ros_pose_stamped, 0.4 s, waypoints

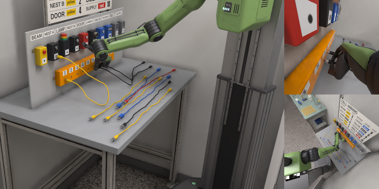R 301 -627 73, 2 -43 -90, -95 -28 11, 1, tips 17 36 106, 19 59 107, 7 45 63, -10 43 56. Base. Camera 1352 712 676, -66 -63 -40, -71 70 6
pose: {position: {x: 0.3014, y: -0.6267, z: 0.0730}, orientation: {x: 0.789, y: -0.574, z: 0.138, w: 0.172}}
gripper: {position: 0.0006}
thumb: {thumb_x: 0.0166, thumb_y: 0.0362, thumb_z: 0.1057}
index: {index_x: 0.0189, index_y: 0.0585, index_z: 0.1069}
middle: {middle_x: 0.0066, middle_y: 0.0451, middle_z: 0.0625}
ring: {ring_x: -0.0101, ring_y: 0.0433, ring_z: 0.0558}
base: {forward: 0.0000, left: 0.0000, turn_left: 0.000}

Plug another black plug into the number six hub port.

pose: {position: {x: 0.3043, y: -0.6352, z: 0.0730}, orientation: {x: 0.788, y: -0.574, z: 0.141, w: 0.171}}
gripper: {position: 0.0000}
thumb: {thumb_x: 0.0204, thumb_y: 0.0541, thumb_z: 0.0949}
index: {index_x: 0.0217, index_y: 0.0408, index_z: 0.0955}
middle: {middle_x: 0.0066, middle_y: 0.0451, middle_z: 0.0620}
ring: {ring_x: -0.0101, ring_y: 0.0432, ring_z: 0.0553}
